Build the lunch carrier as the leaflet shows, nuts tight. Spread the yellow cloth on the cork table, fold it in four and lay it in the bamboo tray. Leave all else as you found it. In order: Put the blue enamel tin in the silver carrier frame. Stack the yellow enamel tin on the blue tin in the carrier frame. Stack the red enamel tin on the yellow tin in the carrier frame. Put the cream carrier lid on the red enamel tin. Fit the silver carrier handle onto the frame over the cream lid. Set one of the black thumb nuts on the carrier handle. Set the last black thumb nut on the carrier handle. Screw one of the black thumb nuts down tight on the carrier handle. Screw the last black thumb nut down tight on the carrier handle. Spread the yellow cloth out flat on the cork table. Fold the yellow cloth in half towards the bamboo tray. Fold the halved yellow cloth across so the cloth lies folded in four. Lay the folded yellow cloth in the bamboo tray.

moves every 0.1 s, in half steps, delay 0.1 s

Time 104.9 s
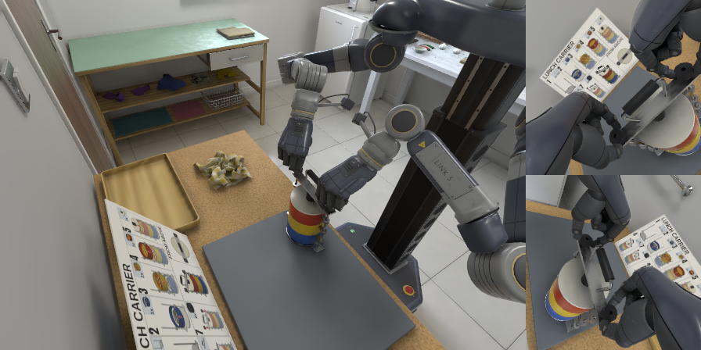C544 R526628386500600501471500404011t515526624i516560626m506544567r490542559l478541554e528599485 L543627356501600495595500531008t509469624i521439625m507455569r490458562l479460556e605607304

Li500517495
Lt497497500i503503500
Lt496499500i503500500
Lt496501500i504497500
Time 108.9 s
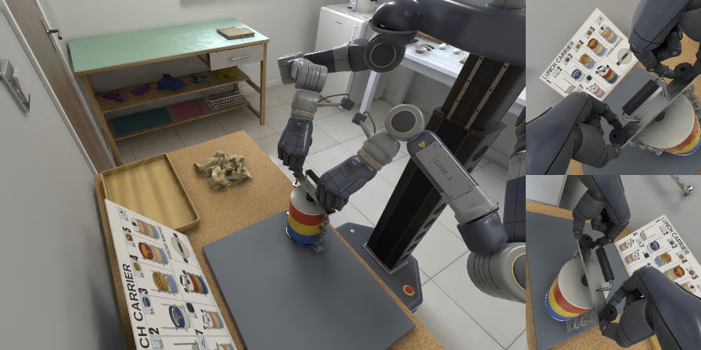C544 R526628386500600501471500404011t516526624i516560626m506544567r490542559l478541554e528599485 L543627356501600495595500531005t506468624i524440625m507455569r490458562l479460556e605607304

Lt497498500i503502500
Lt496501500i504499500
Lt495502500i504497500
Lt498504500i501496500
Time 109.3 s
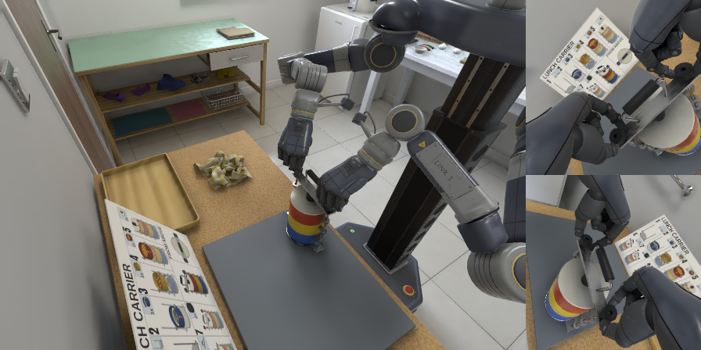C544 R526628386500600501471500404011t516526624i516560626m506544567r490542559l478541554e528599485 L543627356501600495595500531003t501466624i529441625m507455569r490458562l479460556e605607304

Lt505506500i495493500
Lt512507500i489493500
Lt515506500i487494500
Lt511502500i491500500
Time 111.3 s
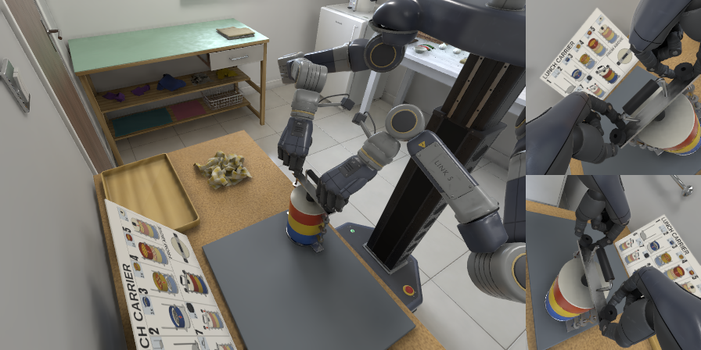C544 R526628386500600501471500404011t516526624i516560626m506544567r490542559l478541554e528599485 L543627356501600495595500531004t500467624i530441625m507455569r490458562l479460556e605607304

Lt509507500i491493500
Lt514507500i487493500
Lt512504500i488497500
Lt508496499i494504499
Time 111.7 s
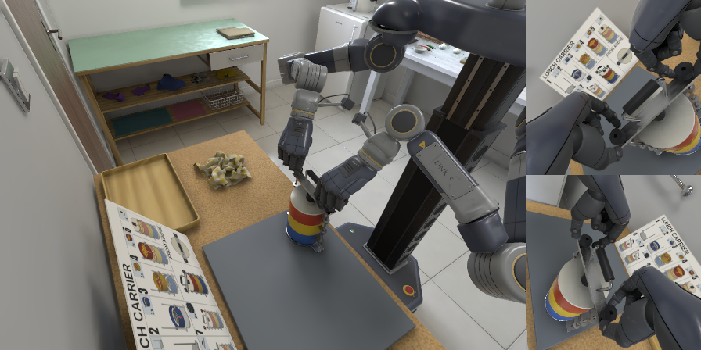C544 R526628386500600501471500404011t516526624i516560626m506544567r490542559l478541554e528599485 L543627356501600495595500531014t508473625i522434626m507455569r490458562l479460556e605607304

Lt504488497i499512497
Lt502483496i501517496
Lt498485496i502515496
hold
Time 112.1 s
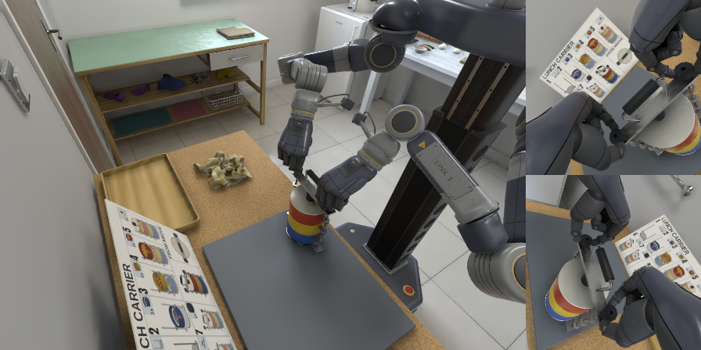C544 R526628386500600501471500404011t516526624i516560626m506544567r490542559l478541554e528599485 L543627356501600495595500531009t515470624i516437625m507455569r490458562l479460556e605607304

Lt498485496i504515495
Lt498485496
Lt498484496i503516495
Lt499483496i503516495
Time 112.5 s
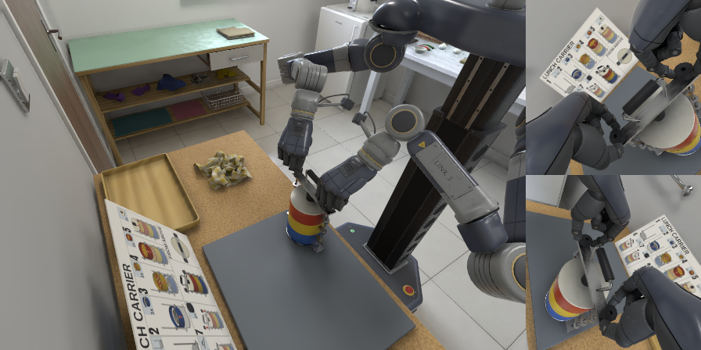C544 R526628386500600501471500404011t516526624i516560626m506544567r490542559l478541554e528599485 L543627356501600495595500531008t511469624i519438625m507455569r490458562l479460556e605607304

Lt500482496i502516495
Lt501482497i501516495
Lt503482497i498516495
Lt496498500i503501500
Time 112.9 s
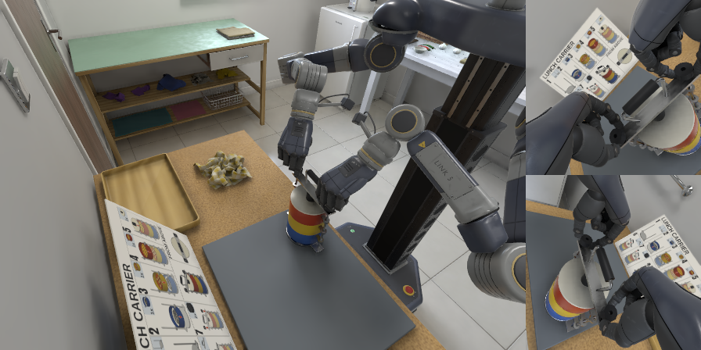C544 R526628386500600501471500404011t516526624i516560626m506544567r490542559l478541554e528599485 L543627356501600495595500531003t505467624i526442625m507455569r490458562l479460556e605607304

Lt495501500i504498500
Li504497500
Lt500504500i500495500
Lt507507500i494493500
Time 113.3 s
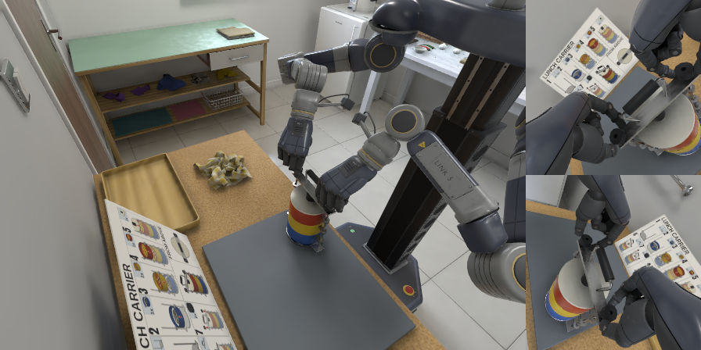C544 R526628386500600501471500404011t516526624i516560626m506544567r490542559l478541554e528599485 L543627356501600495595500531005t500467624i530440625m507455569r490458562l479460556e605607304

Lt512508500i488493500
Lt514506500i487495500
Lt509500499i491501499
Lt505491498i497509498
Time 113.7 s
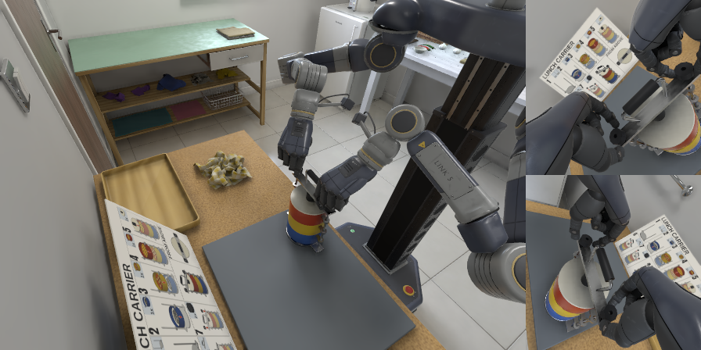C544 R526628386500600501471500404011t516526624i516560626m506544567r490542559l478541554e528599485 L543627356501600495595500531016t513475624i518432625m507455569r490458562l479460556e605607304

Lt502484497i501516497
Lt498484497i502516497
Li502515496
Lt498485496i503515495
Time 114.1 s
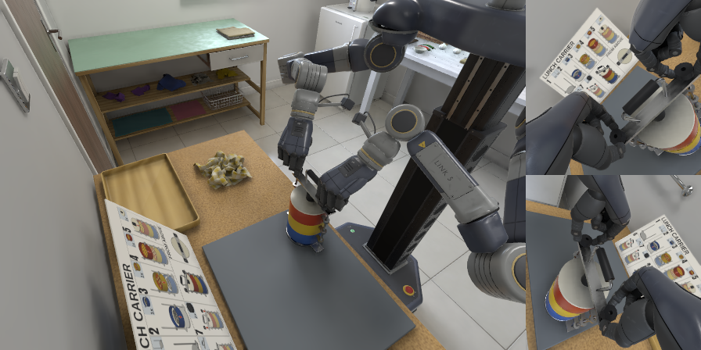C544 R526628386500600501471500404011t516526624i516560626m506544567r490542559l478541554e528599485 L543627356501600495595500531009t514470624i516437625m507455569r490458562l479460556e605607304

Li504515495
Rt499507499 Lt498484496i504516495
Lt498483496i503516495
Lt499482496i502516495
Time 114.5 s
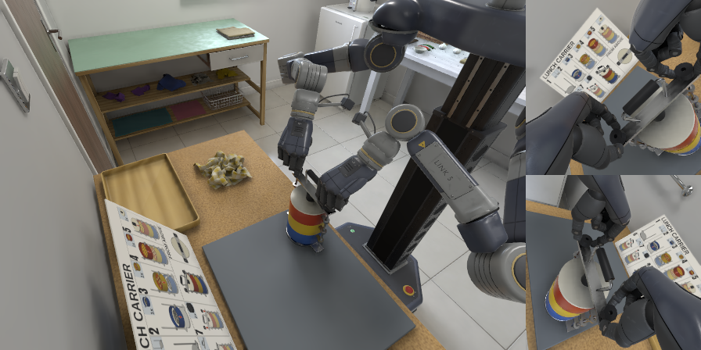C544 R526628386500600501471500404011t515526624i516560626m506544567r490542559l478541554e528599485 L543627356501600495595500531008t510470624i520438626m507455569r490458562l479460556e605607304

Lt500482496i501517495
Lt502482497i500517495
Lt496497500i504503500
Lt496499500i504500500
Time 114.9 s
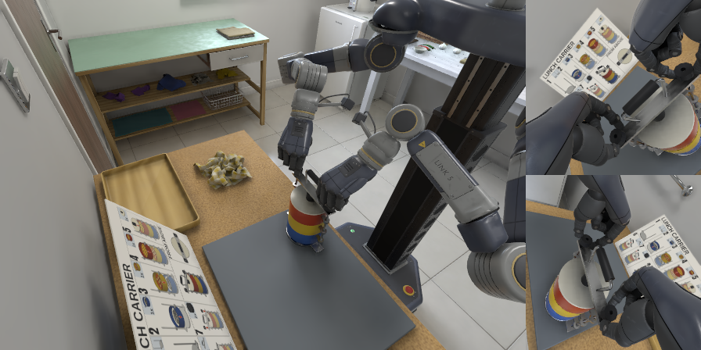C544 R526628386500600501471500404011t515526625i516560626m506544567r490542559l478541554e528599485 L543627356501600495595500531004t504467625i526442626m507455569r490458562l479460556e605607304

Lt495501500i505498500
Lt498503500i502497500
Lt504506500i497494500
Lt511507500i490493500
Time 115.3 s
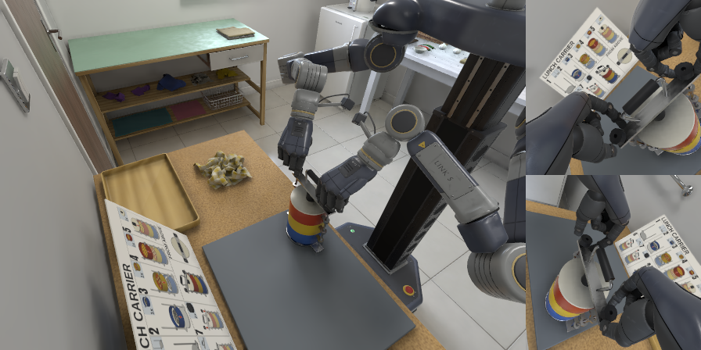C544 R526628386500600501471501404011t515526625i516560626m506544567r490542559l478541554e528599485 L543627356501600495595500531006t499468625i530439626m507455569r490458562l479460556e605607304

Lt514506500i486494500
Lt511502499i489498499
Lt507495498i495506498
Lt503487497i499513497
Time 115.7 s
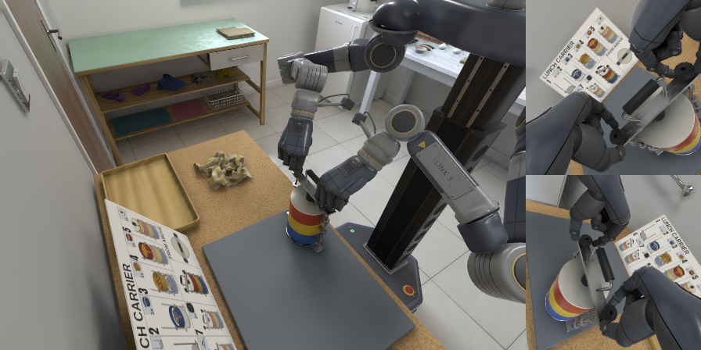C544 R526628386500600501471501404011t515526625i516560626m506544567r490542559l478541554e528599485 L543627356501600495595500531014t514474624i516434625m507455569r490458562l479460556e605607304

Lt502484496i502516496
Lt498485497i502515496
Li503515496
Lt497485496
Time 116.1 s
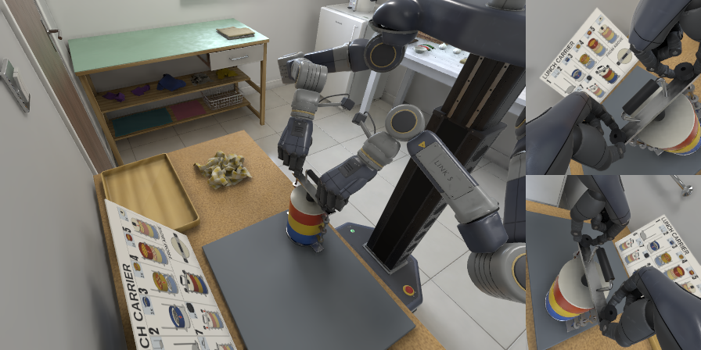C544 R526628386500600501471500404011t515526625i516560626m506544567r490542559l478541554e528599485 L543627356501600495595500531009t514470624i516437625m507455569r490458562l479460556e605607304

Lt498484496i504516495
Lt498483496i504516495
Rt501507498
Lt500482497i502517495
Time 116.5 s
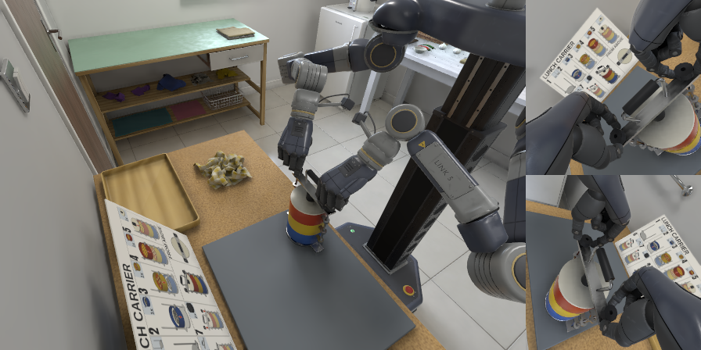C544 R526628386500600501471500404011t515526625i516560626m506544567r490542559l478541554e528599485 L543627356501600495595500531008t510469624i520438626m507455569r490458562l479460556e605607304

Lt501482497
Li499516495
Lt496498500i502501500
Lt495501500i504498500
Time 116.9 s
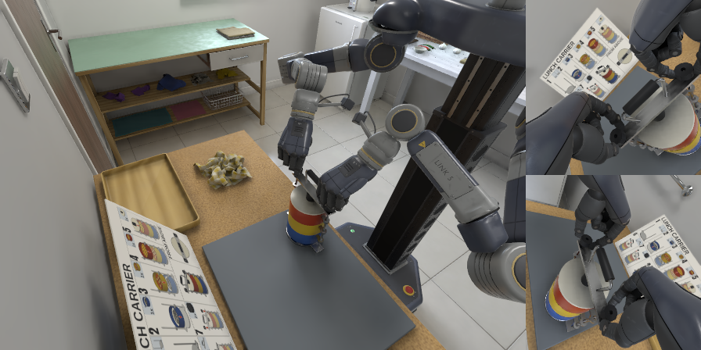C544 R526628386500600501471500404011t515526624i516560626m506544567r490542559l478541554e528599485 L543627356501600495595500531003t504466625i526442626m507455569r490458562l479460556e605607304

Lt497502500i504497500
Lt501505500i499495500
Lt508507500i493493500
Lt513507500i488494500
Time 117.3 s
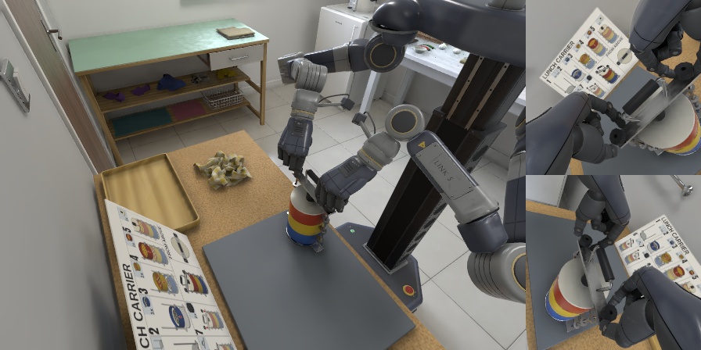C544 R526628386500600501471500404011t515526624i516560626m506544567r490542559l478541554e528599485 L543627356501600495595500531006t500468625i530439626m507455569r490458562l479460556e605607304

Lt513505500i488496500
Lt509498499i493503499
Lt504489498i497511498
Lt502483496i501517496
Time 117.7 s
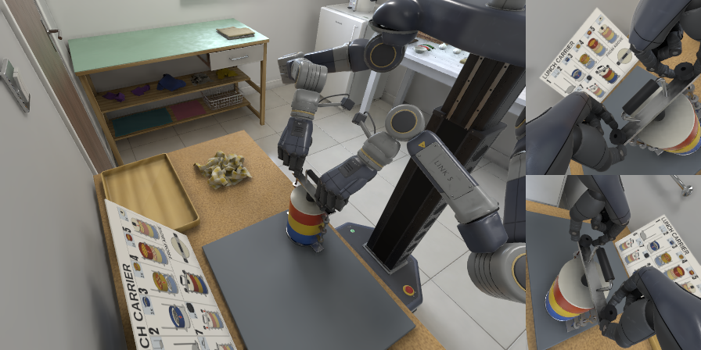C544 R526628386500600501471500404011t515526624i516560626m506544567r490542559l478541554e528599485 L543627356501600495595500531013t515473624i516435625m507455569r490458562l479460556e605607304

Lt498485496i502516496
hold
Lt498486496
Li503515495
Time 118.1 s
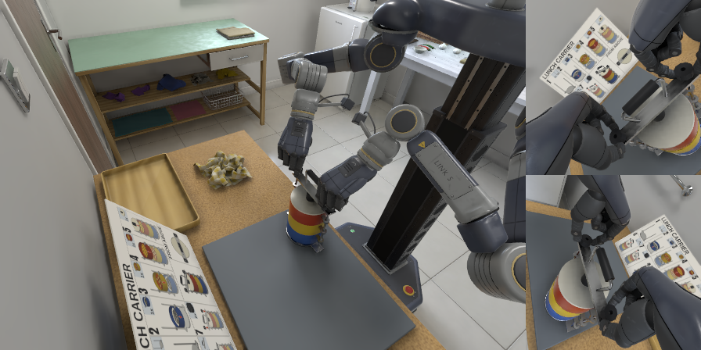C544 R526628386500600500471500404011t515526624i516560626m506544567r490542559l478541554e528599485 L543627356501600495595500531009t514470624i516437626m507455569r490458562l479460556e605607304

Lt498485496
Li503515495
Lt499484496
Li502515495
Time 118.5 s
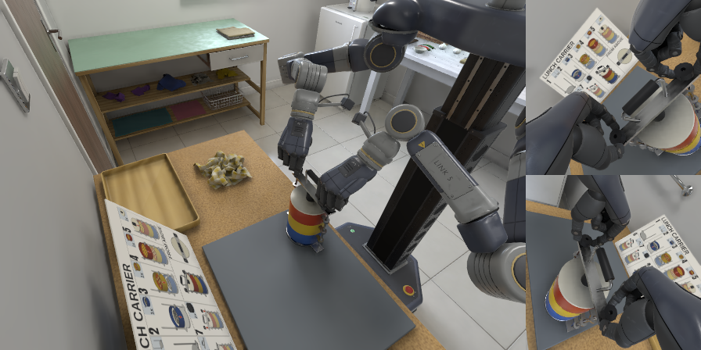C544 R526628386500600500471500404011t515526624i516560626m506544567r490542559l478541554e528599485 L543627356501600495595500531009t512470624i518438626m507455569r490458562l479460556e605607304

Lt500484496
Lt499500500i502500500
Lt498503500i502497500
Lt498504500i502496500
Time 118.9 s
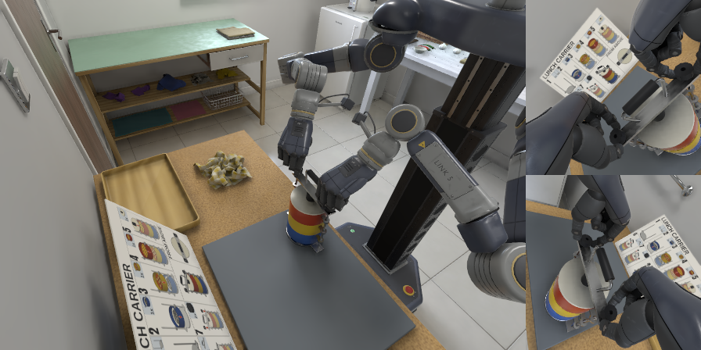C544 R526628386500600501471500404011t515526624i516560626m506544567r490542559l478541554e528599485 L543627356501600495595500531010t511471625i520437626m507455569r490458562l479460556e605607304

Lt499503500i500497500
Lt502503500i498497500
Lt505502500i496498500
Lt506501500i495499500
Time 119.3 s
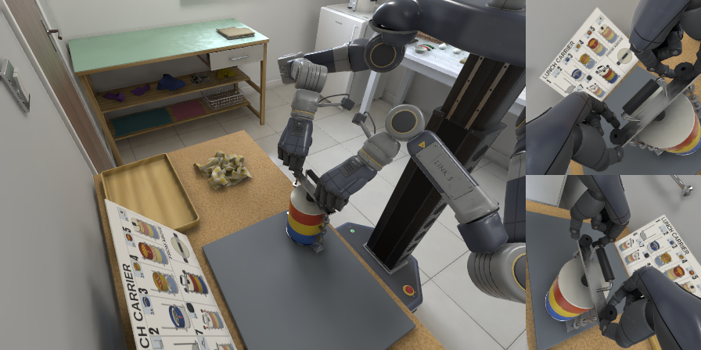C544 R526628386500600501471500404011t515526624i516560626m506544567r490542559l478541554e528599485 L543627356501600495595500531015t510474625i520433626m507455569r490458562l479460556e605607304

Lt504498499i496502499
Lt503492498i499509498
Lt502485497i501515497
Lt501483496i502517496
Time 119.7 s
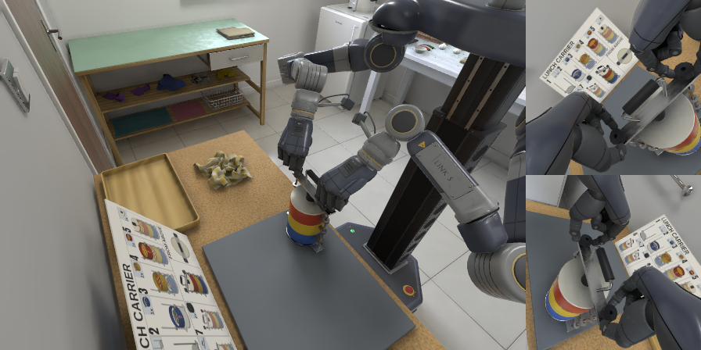C544 R526628386500600501471500404011t515526624i516560626m506544567r490542559l478541554e528599485 L543627356501600495595500531012t515472624i516436625m507455569r490458562l479460556e605607304

Lt498485497
hold
Li503515495
Lt499486496
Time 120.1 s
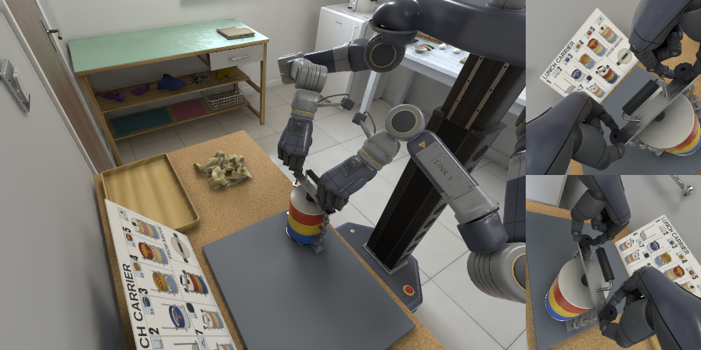C544 R526628386500600500471500404011t515526624i516560626m506544567r490542559l478541554e528599485 L543627356501600495595500531009t513470624i515437625m507455569r490458562l479460556e605607304

hold
hold
hold
Lt501485496
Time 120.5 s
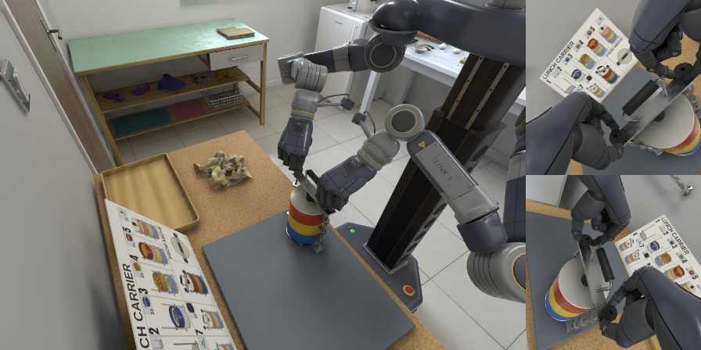C544 R526628386500600500471500404011t515526624i516560626m506544567r490542559l478541554e528599485 L543627356501600495595500531009t512470624i517437625m507455569r490458562l479460556e605607304

hold
Lt503490497i501510497
Lt502499499i501501499
Lt501505500i501495500
hold
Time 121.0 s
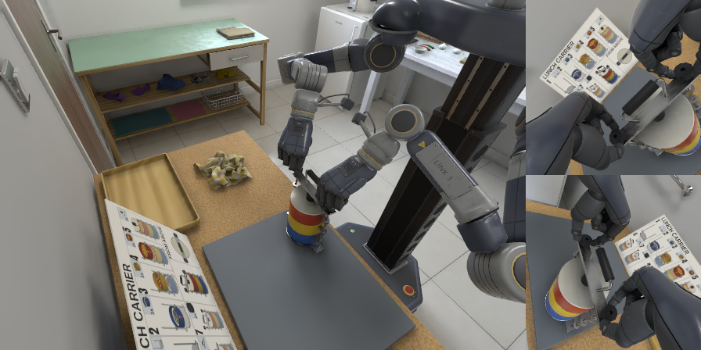C544 R526628386500600500471500404011t516526624i516560626m506544567r490542559l478541554e528599485 L543627356501600495595500531010t512471624i517437625m507455569r490458562l479460556e605607304

Lt501504500i499497500
Lt502502500
Lt503501500i498499500
Lt499500500i501500500
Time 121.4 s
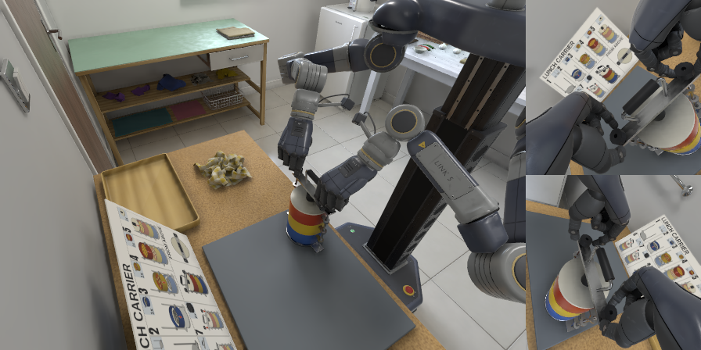C544 R526628386500600501471500404011t515526624i516560626m506544567r490542559l478541554e528599485 L543627356501600495595500531017t514475624i516433625m507455569r490458562l479460556e605607304

Lt500499500i500499500m500501503r500501501l500500501
Lt500499500i499499500m499501505r500502504l500500502
hold
L499500503r500500502
L493500511m500500501r500500501l500501501
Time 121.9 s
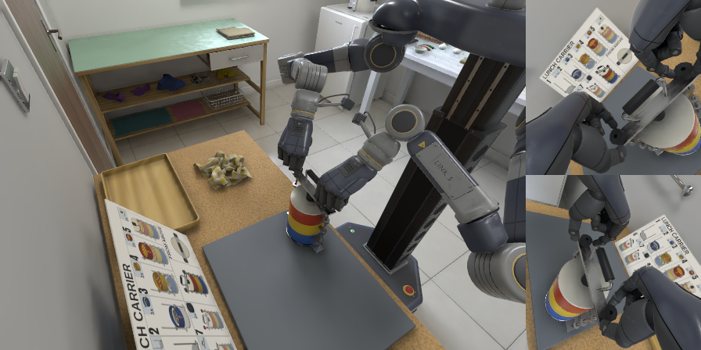C544 R526628386500600501471500404011t515526624i516560626m506544567r490542559l478541554e528599485 L543627356501600495595500531016t514475624i516431625m506456573r490460565l479460558e605607304

L492498513
hold
Ll500501501
hold
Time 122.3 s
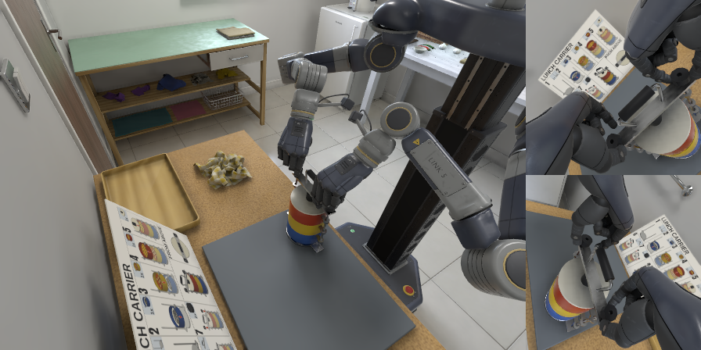C544 R526628386500600500471500404011t516526624i516560626m506544567r490542559l478541554e528599485 L541627358501600495595500531016t515475624i515431625m506456574r490460566l479460559e603607305

L502500499
hold
hold
L502500499
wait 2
Lt501501500i500503500
Lt500501500i500504500
Li500504500
Li500505500
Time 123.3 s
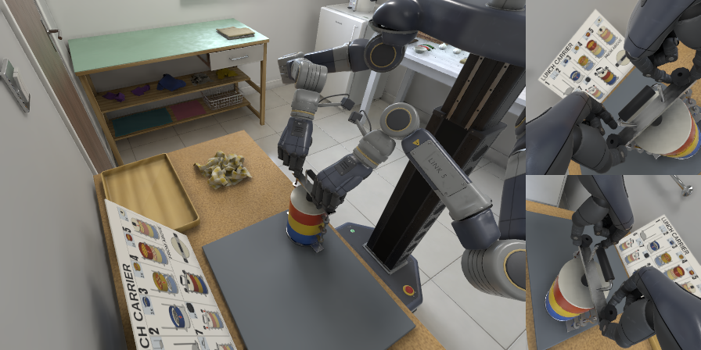C544 R526628386500600501471500404011t515526624i516560626m506544567r490542559l478541554e528599485 L541628357501600495595500531016t515475624i515432625m506456574r490460566l478461560e603607305

Li500505500
Li500505500
Li500505500
Li501505500
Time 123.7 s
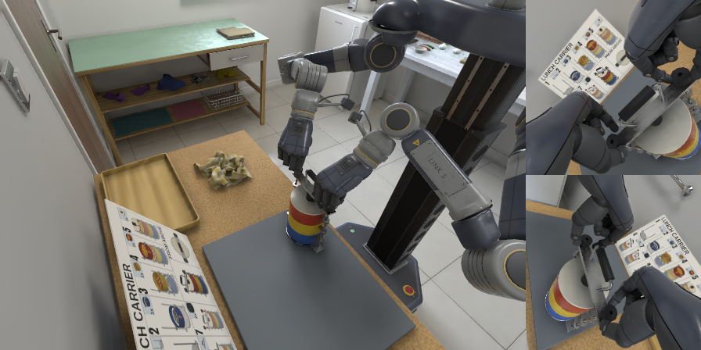C544 R526628386500600501471500404011t515526624i516560626m506544567r490542559l478541554e528599485 L541628357501600495595500531014t515476624i515439625m506456574r490460566l478461560e603607305

Li501505500
Li501505500
Li500505500
Lt500496500i500504499
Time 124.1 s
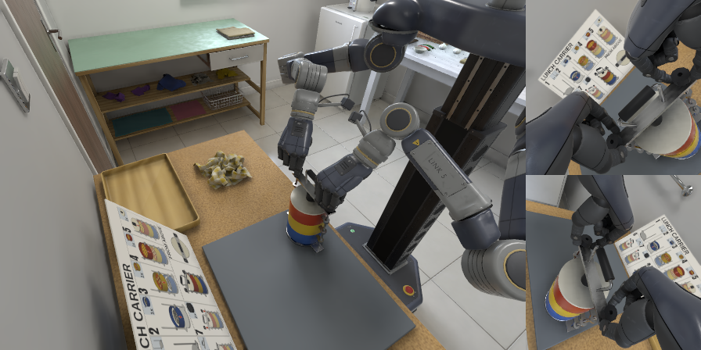C544 R526628386500600501471500404011t516526624i516560626m506544567r490542559l478541554e528599485 L541628357501600495595500531011t515476624i516443626m506456574r490460566l478461560e603607305

Lt501493499i501506497m500500497r500500498l501499498
Lr500500497
Lt500495499m500500497l501500497
Lt500494499i501506498m500500497r500500497l500500497
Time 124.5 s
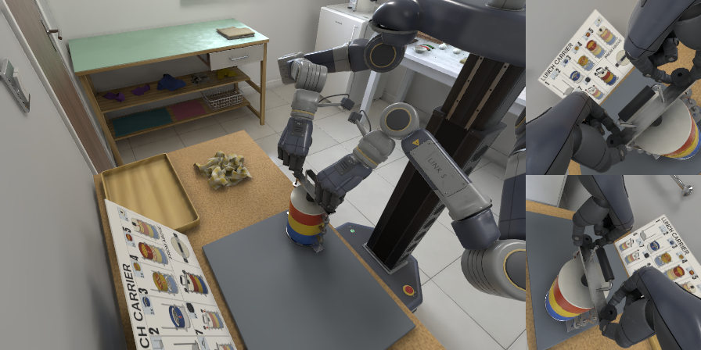C544 R526628386500600500471500404011t516526624i516560626m506544567r490542559l478541554e528599485 L541628357501600495595500531009t515474624i516445625m506456572r490460565l479461559e603607305

Li501507498m500500497r500500497
Lm500500497l500500498
Lm500500497r500499497l500499498
Lt499493499i501508498m500500497l500499498
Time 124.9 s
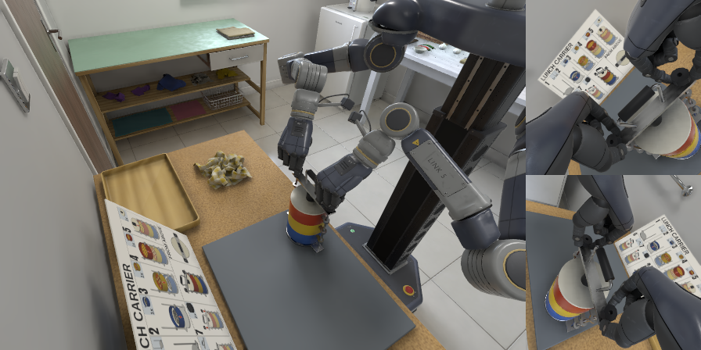C544 R526628386500600500471500404011t516526624i516560626m506544567r490542559l478541554e528599485 L541628357501600495595500531007t516473624i517446625m506456568r491460561l479461555e603607305

Lt499492498i501509497m500500497r499499498l500499498
Lt499491498i501510497m500500497r499499498l500499498
Lt500490497i502511495m500499498l500499498
Rt499506499 L504500499t499489497i502512495m500499498r500499498
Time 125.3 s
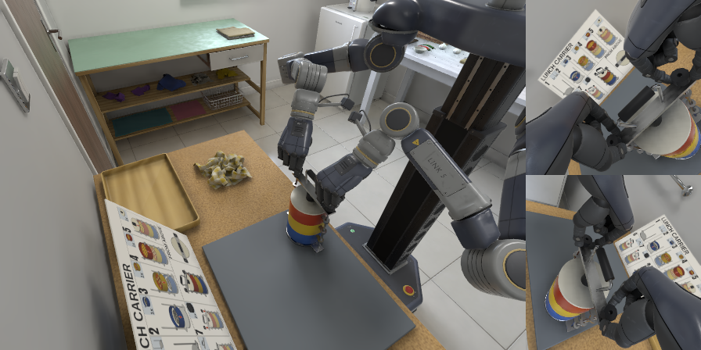C544 R526628386500600500471500404011t516526624i516560626m506544567r490542559l478541554e528599485 L541628358501600495595500531006t516472624i516446625m506456565r490459559l479459553e603607306

hold
Lt499488497i502513496r500499499
Lr500499499l500500499
hold
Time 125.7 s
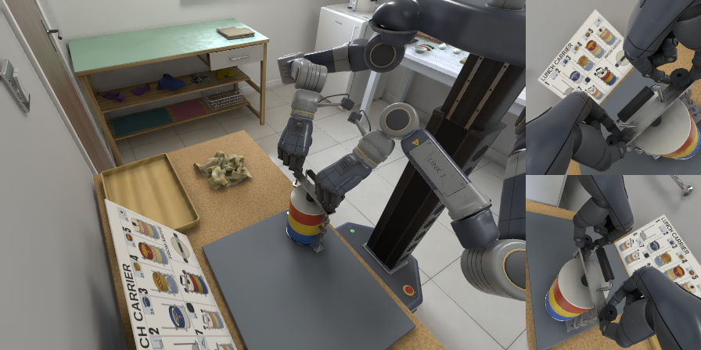C544 R526628386500600500471500404011t515526624i516560626m506544567r490542559l478541554e528599485 L541628358501600495595500531005t516471624i516447625m506455563r490458557l478459552e603607306

hold
Lt501487496r500500501l500500501
Lt500499499i500501499m500500502
Lt500505500i500495500r500501502l500501502
Lm500500503r500501502l501501502
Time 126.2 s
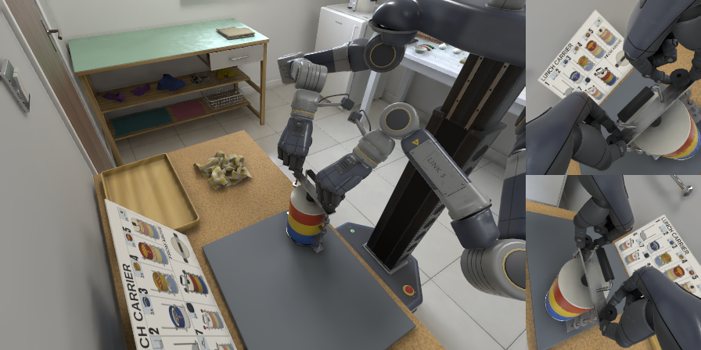C544 R526628386500600500471500404011t515526624i516560626m506544567r490542559l478541554e528599485 L541628358501600495595500531003t517469624i516447626m506455563r490458557l478458552e603607306

Lm500500503r500501503
Lt500502500i499498500l501500502
Lr500500502
Lt501497500i500503500m500500501
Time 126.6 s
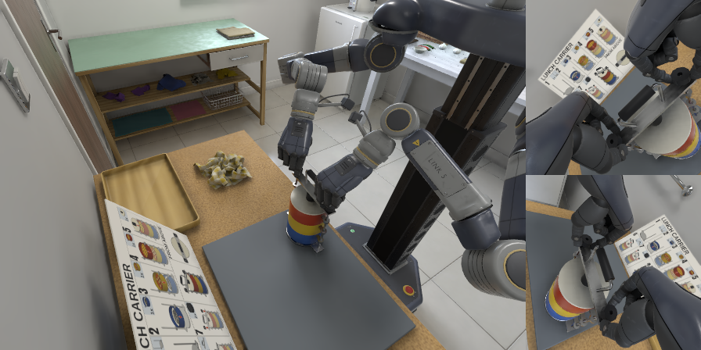C544 R526628386500600501471500404011t515526624i516560626m506544567r490542559l478541554e528599485 L541628357501600495595500531011t517474624i517443626m507455567r490459559l478460553e603607305

Lt500491499i501510498r500500501l500500501
Lt501484497i503516496m500500501
Lt500483496i503518494m500500501r500500501
Lt497486496i503517494
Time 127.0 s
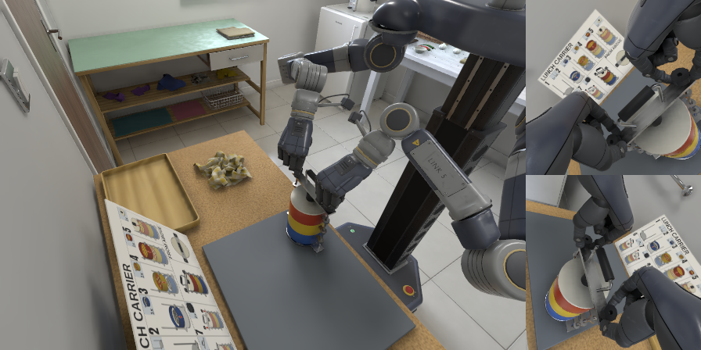C544 R526628386500600501471500404011t515526624i516560626m506544567r490542559l478541554e528599485 L541628358501600495595500531003t518469623i517447626m507455568r490459561l478459555e603607305

Lt496487496m500500501l500500501
Li502515494
Lt497487496i502515494
Lt497486496
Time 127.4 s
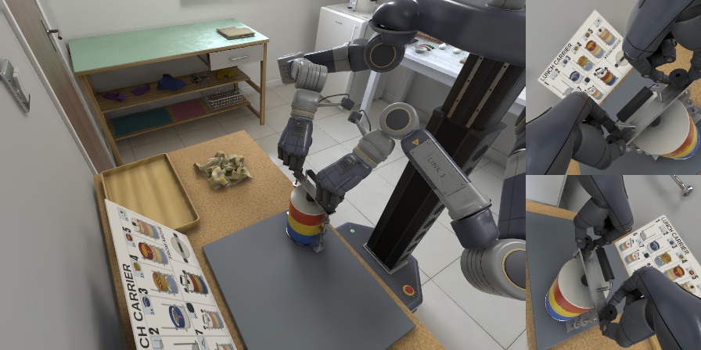C544 R526628386500600500471500404011t515526624i515560626m506544567r490542559l478541554e528599485 L541628358501600496595500530001t517468623i517449625m507455569r490459562l478459556e603607306

Lt498485496
Lt499488497i497508496r500500501
Lt499488497i496508496
hold
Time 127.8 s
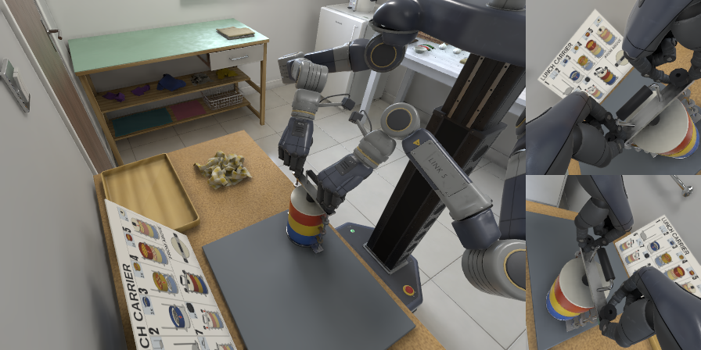C544 R527628386500600501471500404011t516526624i515560626m506544567r490542559l478541554e528599485 L542628358501600495595500531000t516464623i524457623m507455569r490459562l478459556e603607306

Lt490503500i504494502
Lt489505500i509491503m500500501
Lt491506500i509490503
Lt496506500i501492501
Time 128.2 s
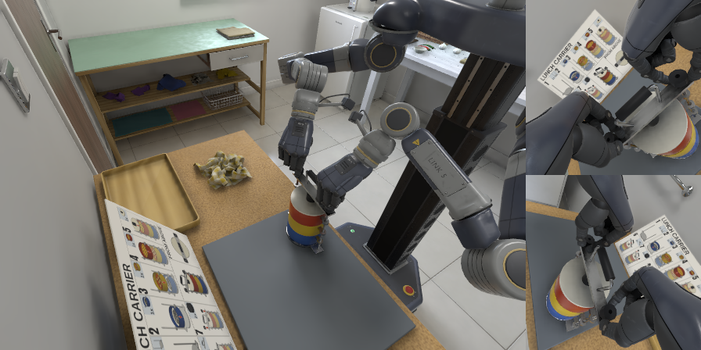C544 R527628386500600500471500404011t516526624i515560626m506544567r490542559l478541554e528599485 L542628358501600496595500530000t511466624i523453624m507455569r490459563l478459556e603607306

Lt504505500i493493501
Lt509504499i489495500
Lt509501500i492499500
Lt506495499i497506499
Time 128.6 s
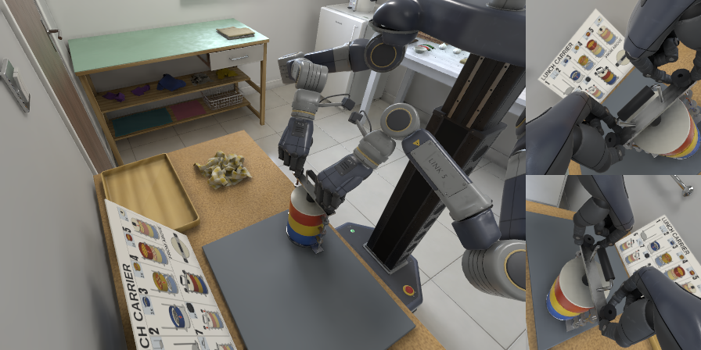C544 R527628386500600501471501404011t516526624i516560625m506544567r490542559l478541554e528599485 L541628357501600495595500531010t514474624i518443626m506455570r490459563l478459556e603607305

Lt502487498i501513497
Lt501483496i503518495
Lt497487496i502517494
hold
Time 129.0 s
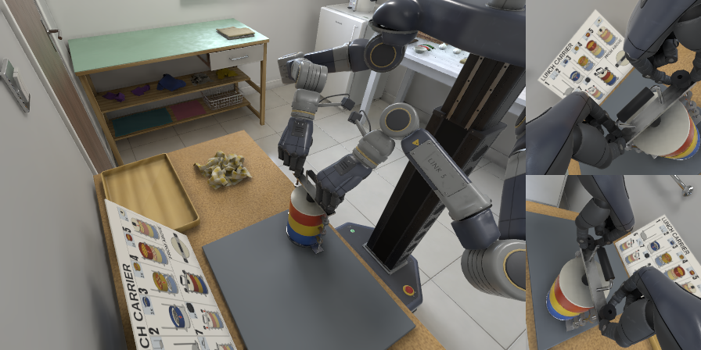C544 R527628386500600501471501404011t516526624i516560625m506544567r490542559l478541554e528599485 L541628358501600495595500531000t518463622i519451625m506455570r490459563l478459556e603607305

Lt496493498
Lt497492498i502511495
Lt498491498
hold
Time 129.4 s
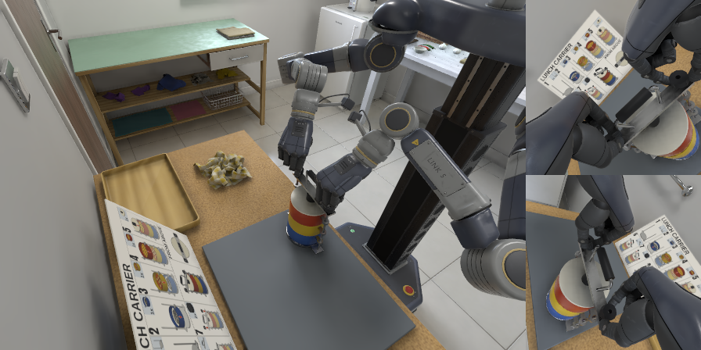C544 R526628386500600500471500404011t516526624i515560626m506544567r490542559l478541554e528599485 L541628358501600495595500530000t516463622i517452624m506455570r490459563l478459556e603607306

Lt498491498i502510496
Li503509497
hold
Lt491505501i506497502
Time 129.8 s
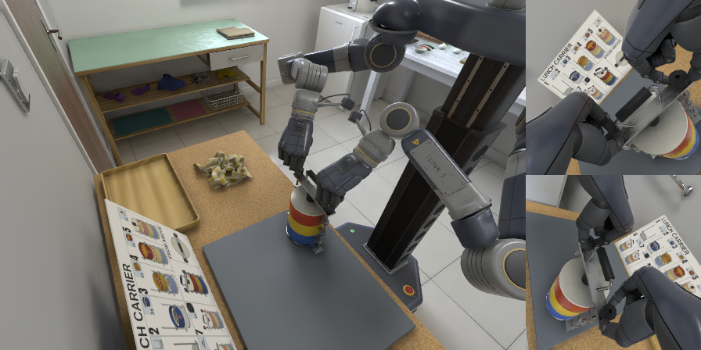C544 R526628386500600500471500404011t516526624i515560626m506544567r490542559l478541554e528599485 L541628358501600495595500530000t516462623i519454624m506455570r490459563l478459556e603607306

Lt488507501i505494502
Lt488507500i505494501
Rt497506499i501493498 Lt493507500i501494501
Lt501506499i495494500
